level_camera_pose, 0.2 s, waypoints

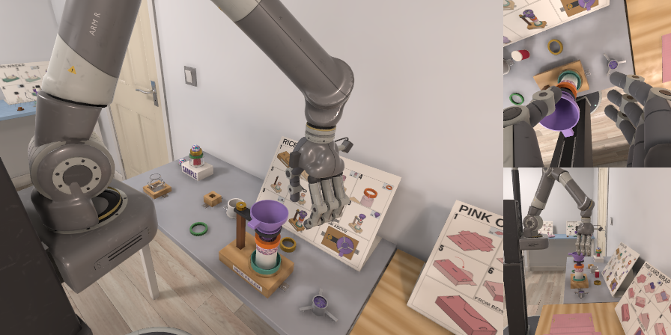R 146 390 512, 1 100 0, 46 0 -89, 72, tips 0 -53 176, 30 42 178, 0 43 178, -30 42 178. Camera 654, 2 49 87, 100 -3 0
R536598378501600500546500411072t500500500i500500500m500500500r500500500

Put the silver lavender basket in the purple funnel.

R544605369500600500546500411061t500508500i500497500m500497500r500497500
